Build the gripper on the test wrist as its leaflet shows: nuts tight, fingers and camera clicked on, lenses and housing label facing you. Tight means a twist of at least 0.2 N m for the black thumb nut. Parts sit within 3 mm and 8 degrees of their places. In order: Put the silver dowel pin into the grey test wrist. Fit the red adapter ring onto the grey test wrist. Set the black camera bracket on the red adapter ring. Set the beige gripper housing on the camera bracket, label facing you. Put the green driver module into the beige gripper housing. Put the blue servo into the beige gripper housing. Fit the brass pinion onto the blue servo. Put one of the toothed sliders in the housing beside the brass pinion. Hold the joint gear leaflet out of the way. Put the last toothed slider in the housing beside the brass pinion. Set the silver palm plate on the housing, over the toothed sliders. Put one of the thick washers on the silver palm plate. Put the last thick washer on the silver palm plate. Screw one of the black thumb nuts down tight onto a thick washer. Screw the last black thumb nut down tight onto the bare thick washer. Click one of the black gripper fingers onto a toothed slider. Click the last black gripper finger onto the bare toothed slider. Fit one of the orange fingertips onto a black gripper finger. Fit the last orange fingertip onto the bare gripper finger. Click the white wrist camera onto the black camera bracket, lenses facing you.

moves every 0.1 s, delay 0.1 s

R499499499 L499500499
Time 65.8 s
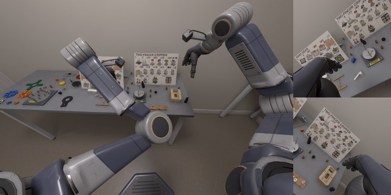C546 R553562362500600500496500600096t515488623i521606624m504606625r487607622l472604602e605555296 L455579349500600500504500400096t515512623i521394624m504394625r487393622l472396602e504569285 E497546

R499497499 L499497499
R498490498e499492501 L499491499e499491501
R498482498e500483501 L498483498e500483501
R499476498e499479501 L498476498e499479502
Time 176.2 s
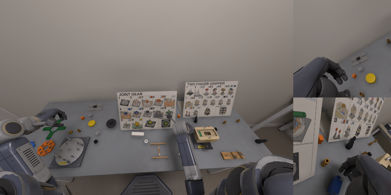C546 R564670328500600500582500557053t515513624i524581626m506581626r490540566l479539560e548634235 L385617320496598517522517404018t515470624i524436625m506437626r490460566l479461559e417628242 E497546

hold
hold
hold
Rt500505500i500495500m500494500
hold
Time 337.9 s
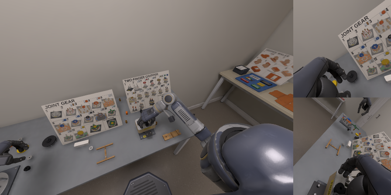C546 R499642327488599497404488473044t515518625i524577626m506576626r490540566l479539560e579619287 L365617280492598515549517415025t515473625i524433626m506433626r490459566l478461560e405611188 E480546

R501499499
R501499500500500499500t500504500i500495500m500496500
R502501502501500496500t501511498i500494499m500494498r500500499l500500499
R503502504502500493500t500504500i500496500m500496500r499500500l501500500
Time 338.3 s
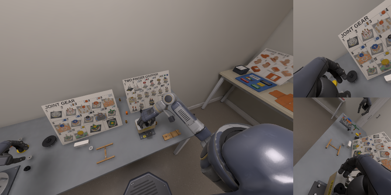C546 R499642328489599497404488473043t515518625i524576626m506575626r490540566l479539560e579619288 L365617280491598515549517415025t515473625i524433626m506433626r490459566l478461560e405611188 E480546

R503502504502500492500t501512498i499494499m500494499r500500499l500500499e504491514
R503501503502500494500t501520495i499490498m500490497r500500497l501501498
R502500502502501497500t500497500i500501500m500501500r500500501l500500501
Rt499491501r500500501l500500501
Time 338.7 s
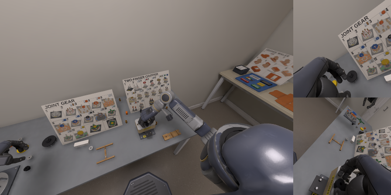C546 R501643330499600499404499473022t516530623i523567624m506567624r490540565l479539558e580616293 L365617280491598515549517415025t515473625i524433626m506433626r490459566l478461560e405611188 E480546

R500499499500500500500t498488502i501507501m500507502
Rt499494501i500503501m500503501
Rt500505500i500496500m500496500
hold
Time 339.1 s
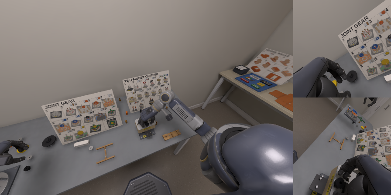C546 R501642330500600500404500473037t515520624i524572625m506572625r490540566l478539559e580616293 L365617280491598515549517415025t515473625i524433626m506433626r490459566l478461560e405611188 E480546

Ri500494500m500495500
Rt500504500i500495500m500495500
Rt500503500i500495500m500495500
Rt500503500i500495500m500495500
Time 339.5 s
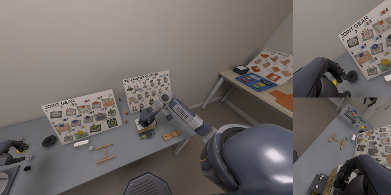C546 R501642330500600500404500473024t515527624i524566625m506566625r490540566l478539559e580616293 L365617280491598515549517415025t515473625i524433626m506433626r490459566l478461560e405611188 E480546

Rt500504500i500499500m501500500
Rt500501500i500499500m500499500
Rt501516495i499492497m500492496r500500498l501500499
Rt503529488i498484494m499484493r500500497l501500497
Rt504536483i497480492m499481490
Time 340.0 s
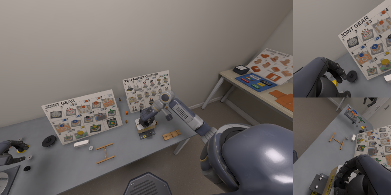C546 R501642330500600500404500473019t515530624i524564626m506565626r490540566l478539559e580616293 L365617280491598515549517415025t515473625i524433626m506433626r490459566l478461560e405611188 E480546

Rt504534484m499482491r500500497l501500497
Rt504534484i496481493m499481492r500500497l501501497
hold
Rm500482492r500500497l500500498
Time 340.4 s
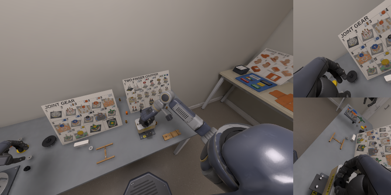C546 R501643330500600500404500473015t515532624i524562625m505562624r490540562l479539555e580616293 L365617280491598515549517415025t515473625i524433626m506433626r490459566l478461560e405611188 E480546

R500499499500504500500i497481492l500500498
R501500499500521500500t504535483r500501497l500500498
R501500499500533500500
R501499499500523500500
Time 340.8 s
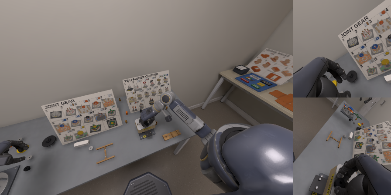C546 R501643329500600500401500487014t515532624i525561625m504561625r490540559l479540553e580618289 L365617280491598515549517415025t515473625i524433626m506433626r490459566l478461560e405611188 E480546

R500499499500508500500r500501499l500501499
hold
hold
R501500499501519500500t507535483r499501499l500501499
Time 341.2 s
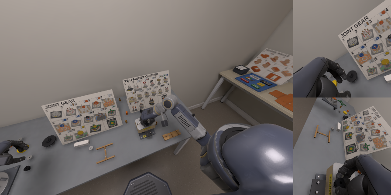C546 R501643330500600499400500508014t513532624i525561625m504562625r490541557l479541552e579621283 L365617281491598515549517415025t515473625i524433626m506433626r490459566l478461560e405611188 E480546

R500500499501536499500e486517466
R500499499500526500500
R501499499500509500500
hold
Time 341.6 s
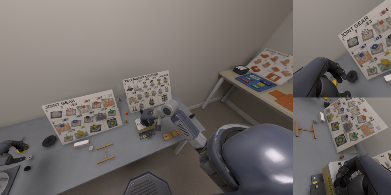C546 R501643330500600500408500540014t513532624i525561625m504562625r490542556l478542551e575626274 L365617281491598515549517415025t515473625i524433626m506433626r490459566l478461560e405611188 E480546

hold
R501500499500514500500
R500500499500529500500
R500500499500534500500t509535483i495481492r500501499
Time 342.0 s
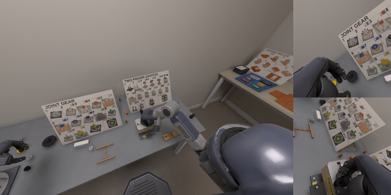C546 R501643329500600500413500549014t513532623i525561625m504562625r490542556l478542551e572628271 L365617280491598515549517415025t515473625i524433626m506433626r490459566l478461560e405611188 E480546

R500500499500534500500
R501499500500535500500
R501499500500532500500
R501499500500520500500
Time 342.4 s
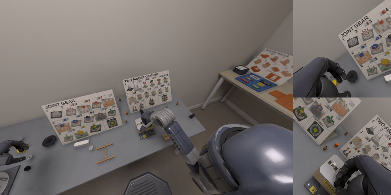C546 R501643330500600500449500586015t513532624i524561625m504562625r490543556l478542551e561633260 L365617281492598515549517415025t515473625i524433626m506433626r490459566l478461560e405611188 E480546

hold
hold
hold
R502499499500515499500
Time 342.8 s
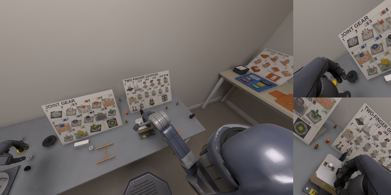C546 R500643330499600499465500594015t512532624i524561625m504562625r490543556l478542551e557633259 L365617281492598515549517415025t515473625i524433626m506433626r490459566l478461560e405611188 E480546

R501499499500529499500t511536482
R501500500500534500500
R502499499501535500500e445496475
R502499499500535499500
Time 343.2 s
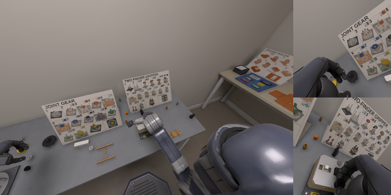C546 R500643330499600499498501600015t511532623i524561625m504562625r490543556l478542551e543634253 L365617281491598515549517415025t515473625i524433626m506433626r490459566l478461560e405611188 E480546

R502499500500532499500t514535483m501480490e450488485
R503499499500520499500
R503499499500508500500t518535482
hold
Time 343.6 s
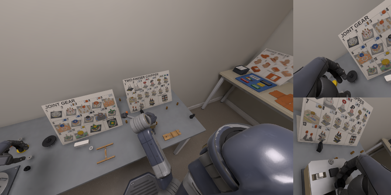C546 R501643330500600500540500592015t508532623i524561625m508563625r490543556l478542551e525630246 L365617280492598515549517415025t515473625i524433626m506433626r490459566l478461560e406611188 E480546

R501499499500500500500
Rt514528488i497485494m497485493
Rt505510497i499495498m499495498
Rt500499500i500501500m500501500
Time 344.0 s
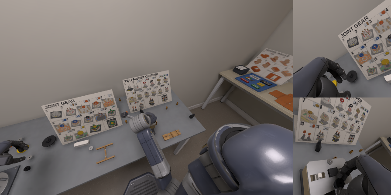C546 R500643330500600500541500591015t509532623i523561625m509563625r490543556l478542551e524630246 L365617280492598515549517415025t515473625i524433626m506433626r490459566l478461560e405611188 E480546

Rt500498500i500502500m501502500
Rt501497500i500503500m501503500
Rt501496500i500504500m500503500
R501500499t503491500i500509500m499508499r500499504l500499504
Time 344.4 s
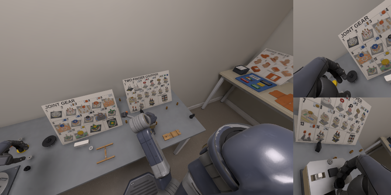C546 R500642330500600500541500591021t509529623i524564625m509566626r490543556l478542551e524630246 L365617281492598515549517415025t515473625i524433626m506433626r490459566l478461560e405611188 E480546

Rt504493501m498506499r500499503l500499503
Rt504496501i500504500m498503500r500498507l501498506
Rt503499501r500499504l500500503
Rt502500500m499499500l500500503
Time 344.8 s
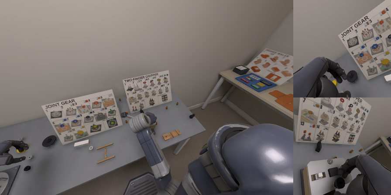C546 R500643330500600500541500591036t513521624i524572625m508573625r490541560l478540554e524630246 L365617281492598515549517415025t515473625i524433626m506433626r490459566l478461560e405611188 E480546

Rr500500502l500500502
Rr500500502
Rr500500502
R502500499500499500500r500500502l501500501
R502500499500492500500
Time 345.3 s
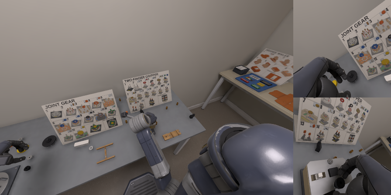C546 R500643330500600500541500591035t514522624i524572625m507572625r490541564l478540558e524630246 L365617281492598515549517415025t515473625i524433626m506433626r490459566l478461560e405611188 E480546

R501500499500485500500
R501499500500481500500l500499501
R502499500500478500500
R502500499500477501500
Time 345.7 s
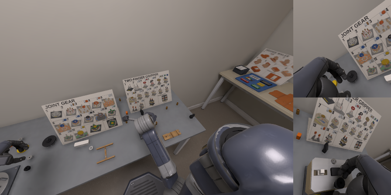C546 R500643330500600500519500598035t514521624i524572625m507572625r490541565l479539559e531632248 L365617281492598515549517415025t515473625i524433626m506433626r490459566l478461560e405611188 E480546

R501500499500477501500
R501499500500478500500
R502499500500478500500e537499519
R502500499500477501500
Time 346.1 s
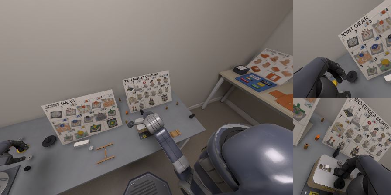C546 R500643330501600500484500599035t514521624i524572625m507572625r490541566l478539560e547634255 L365617281492598515549517415025t515473625i524433626m506433626r490459566l478461560e405611188 E480546

R502500499500477501500e528496512
R501499499500478501500
R501499499500478500500
R501500499500477500500
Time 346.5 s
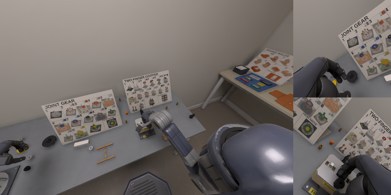C546 R501642330500600500451500587035t514521624i524572625m507572625r490541566l478539560e560632261 L365617281492598515549517415025t515473625i524433626m506433626r490459566l478461560e405611188 E480546

R501500500499477501500
R502500500499478501500
R501500499500478500500
R501499499500477500500
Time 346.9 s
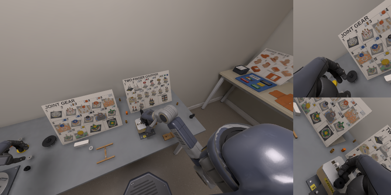C546 R501643330500600500424500565035t514521624i524572625m507572625r490541566l478539560e567630266 L365617281492598515549517415025t515473625i524433626m506433626r490459566l478461560e405611188 E480546

R501499499500478501500
R501500500500481501500
R501500500500485500500
R501499499500491500500
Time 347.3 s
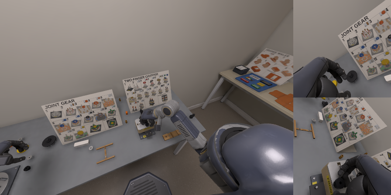C546 R501643330500600500407500538035t514521624i524572625m507572625r490541566l478539560e575626274 L365617281491598515549517415025t515473625i524433626m506433626r490459566l478461560e405611188 E480546

hold
hold
hold
hold
R501501499
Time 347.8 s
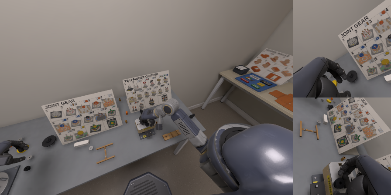C546 R501642330500600500406500533035t514521624i524572625m507572625r490541566l478539560e576625276 L365617281491598515549517415025t515473625i524433626m506433626r490459566l478461560e405611188 E480546

hold
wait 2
Rt501504500i500496500m500495500
hold
Ri500496500
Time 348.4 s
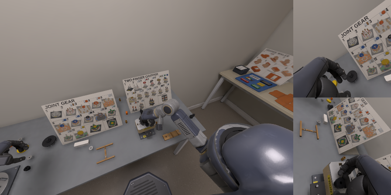C546 R501643330500600500406500533034t514522624i524571625m507571625r490541566l478539560e576625276 L365617281491598515549517415025t515473625i524433626m506433626r490459566l478461560e405611188 E480546

Rt500503500i500496500m500495500
Rt500503500i500496500
Rt500503500i500496500m500495500
Rt500504500i500496500m499500500
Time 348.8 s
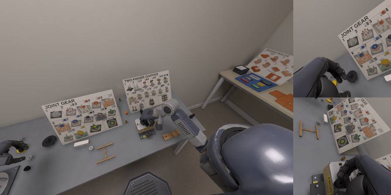C546 R501643330500600500406500533024t515526624i524565625m507565625r490541566l478539560e576625276 L365617281491598515549517415025t515473625i524433626m506433626r490459566l478461560e405611188 E480546

Ri500496500m500501500
R501500499t500499500i499500500m500499499
Rt501513496i499494498m500491497r500500499l501501499
Rt502525491i498488495m499486494r500500497l501500497
Rt502523492i499489496m499488495
Rt502525491i498488496m499487495r500500497l501500497
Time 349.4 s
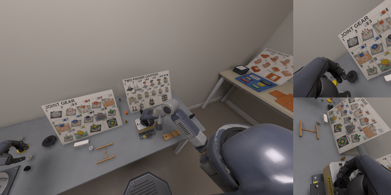C546 R501643329500600500406500533018t516530624i523562625m506563625r490541565l479539558e576625276 L365617281491598515549517415025t515473625i524433626m506433626r490459566l478461560e405611188 E480546

Rm500488495r500500497l501501497
hold
Rr500500497l500500498
Rt501524491r500501497l500500498
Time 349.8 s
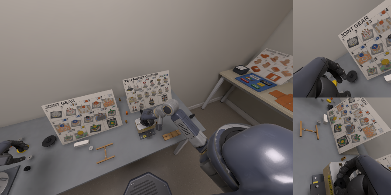C546 R501643329500600500406500533017t516531624i523562625m506563625r490540561l479540554e576625276 L365617281491598515549517415025t515473625i524433626m506433626r490459566l478461560e405611188 E480546

R501500499500510500500
R501500499500529500500
R501500499500531500500r500501498l500501499e478513473
R501499500500516500500
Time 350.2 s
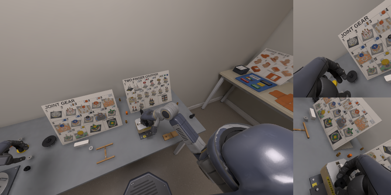C546 R500643329500600499418500557016t512531623i523560625m507564625r490541558l479540553e571628270 L365617281491598515549517415025t515473625i524433626m506433626r490459566l478461560e405611188 E480546

Rt507525490m498484493l500501499
R503500501500501500500t509529488i498489495m498482492r499501499l500501499
Rt510533485i498487494m498481491
Rt510534484i498486494m499480490
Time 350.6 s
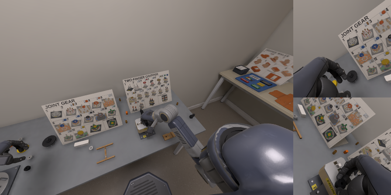C546 R500643329500600499423500563015t511531623i523559624m506564625r490542556l478541551e569630267 L365617281492598515549517415025t515473625i524433626m506433626r490459566l478461560e405611188 E480546

R503500501501510499500t510534484
R502500501500529499500
R501499500500532500500
R502499501501517500500
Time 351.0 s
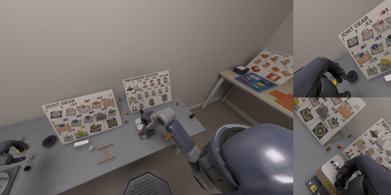C546 R500643329500600499442501581013t509533623i524559624m504563625r490543556l478542551e564632263 L365617281491598515549517415025t515473625i524433626m506433626r490459566l478461560e405611188 E480546

Rt514533484
R503499501
hold
R503499501500507500500t516533484
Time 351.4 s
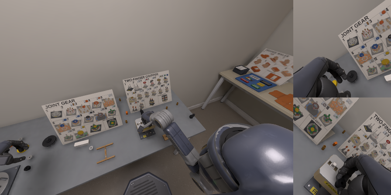C546 R500643329500600500448500586013t508533623i524558624m504563625r490543556l478542551e562632261 L365617281492598515549517415025t515473625i524433626m506433626r490459566l478461560e405611189 E480546

R502499501500518500500
R502499501501520500500t517533484
R503499501501511500500
Rt519534484i496487495
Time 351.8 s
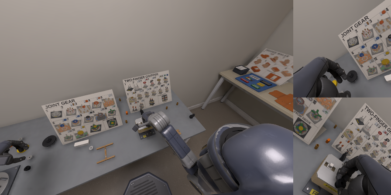C546 R500643329500600500467500594013t507533623i524558624m504564625r490543556l478542551e559633260 L365617281492598515549517415025t515473625i524433626m506433626r490459566l478461560e405611189 E480546

hold
hold
R503499501500513500500t520534483i496486494
R503499501500523500500
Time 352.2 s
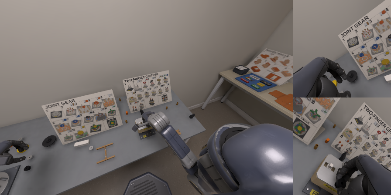C546 R500643329500600500469500595013t508532623i524558624m504563625r490543556l478542551e559633260 L365617281492598515549517415025t515473625i524433626m506433626r490459566l478461560e405611189 E480546

R503499500500517499500
R504499500500507499500t520535482
hold
hold
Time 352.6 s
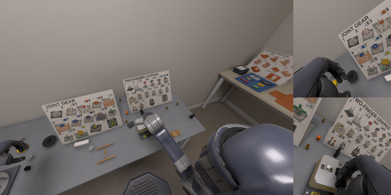C546 R500643329500600500487500599014t509532623i523558624m504564625r490543556l478542551e550634256 L365617281492598515549517415025t515473625i524433626m506433626r490459566l478461560e406611188 E480546

R504499501500513500500
R505499499499523500500t493515493i498485494m502479491e461498482
R502499494499516500500m501484493e475498489
Re491499496
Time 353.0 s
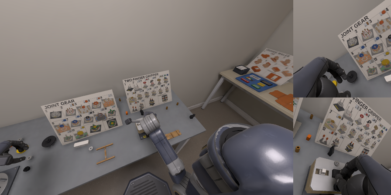C546 R501643330499600500508500600000t527553615i521558624m508558623r490543556l478542551e541634251 L365617280492599515549517415025t515473625i524433626m506433626r490459566l478461560e406611187 E480546

Rt493513493i499481492m497482491
hold
Rt496512494
R500501497t494502499i499487495m504492495r500500502l500499501
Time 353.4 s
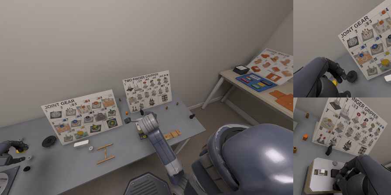C546 R501642330500600501510499600000t527554616i523559625m501553623r490543556l478542551e539633250 L365617280491598515549517415025t515473625i524433626m506433626r490459566l478461560e406611187 E480546

R499501499500500500500t490483506i500501499m504506500r500499504l501498505
R498501499t488470508i501511500m504518503r500499506
Rt487467508i501513500m503520503r500499504l501499507
Rt487463508m502516503
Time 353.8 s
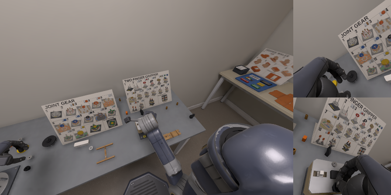C546 R500642332499600502511498599002t522548618i524565625m505563624r490541561l479540556e537633250 L365617280492598515549517415025t515473625i524433626m506433626r490459566l478461560e405611188 E480546

R501504497t489463505m501505500r500500502l500499502
R501499497t490464504r500500502l500500501
R501494497498497499500t491465503r500500502
R501492498500489499500t499492500m500499500r500500502
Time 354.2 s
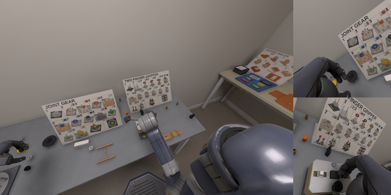C546 R500640331499600501510499599046t511511624i524572625m507573625r490541564l478539559e533633249 L365617281492598515549517415025t515473625i524433626m506433626r490459566l478461560e405611188 E480546

R501494498500481500500t504511500
R501498498500477500500t505517500r500499501e515503504
R502499499500476500500r500499501
R502499499500475500500t502506500
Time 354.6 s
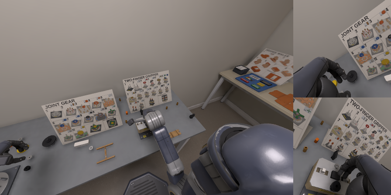C546 R500638331500600500482500598039t513518624i524572625m507572625r490541565l478539560e536633251 L365617281492598515549517415025t515473625i524433626m506433626r490459566l478461560e405611188 E480546

R502499499500475501500t501503500
R501500498500475501500e493499500
R501500498500475500500e474496497
R501500498500475500500e464494500
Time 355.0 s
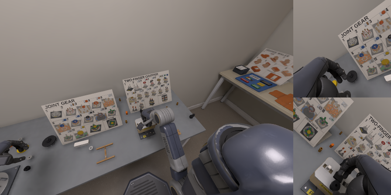C546 R500638330500600500446500584035t515522624i524572625m507572625r490540566l478539560e538633252 L365617281491598515549517415025t515473625i524433626m506433626r490459566l478461560e405611188 E480546

R502500499500476500500e455490504
R502500500500482499500e434479502
R501500498500490500500e442477499
R500501497500495500500
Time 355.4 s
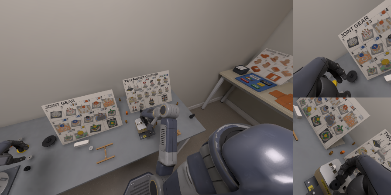C546 R500638330499600500423500564035t515522624i524572625m507572625r490540566l478539560e516628252 L365617281491598515549517415025t515473625i524433626m506433626r490459566l478461560e405611188 E480546

hold
hold
hold
hold
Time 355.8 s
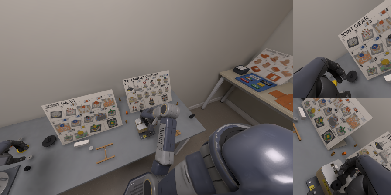C546 R501638330500600500422500562035t515522624i524572625m507572625r490540566l478539560e510625252 L365617281491598515549517415025t515473625i524433626m506433626r490459566l478461560e405611188 E480546

hold
R501504499500502500500
R502508499500504500500
R502509499500504500500
